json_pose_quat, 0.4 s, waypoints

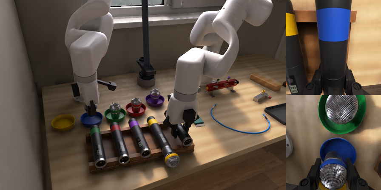R 269 -326 79, -19 4 -98, 98 10 -19, 46. L 480 -30 64, -2 3 -100, 1 100 3, 34. Camera 1023 -362 585, -81 27 -52, 30 95 4
{"right": {"position": [0.269, -0.326, 0.079], "rotation": [0.083, -0.670, -0.735, 0.051], "gripper": 0.046}, "left": {"position": [0.480, -0.030, 0.064], "rotation": [0.010, -0.003, -1.000, -0.014], "gripper": 0.034}}

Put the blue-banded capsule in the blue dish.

{"right": {"position": [0.269, -0.326, 0.055], "rotation": [0.080, -0.671, -0.736, 0.049], "gripper": 0.037}, "left": {"position": [0.480, -0.029, 0.044], "rotation": [0.009, -0.003, -1.000, -0.013], "gripper": 0.000}}
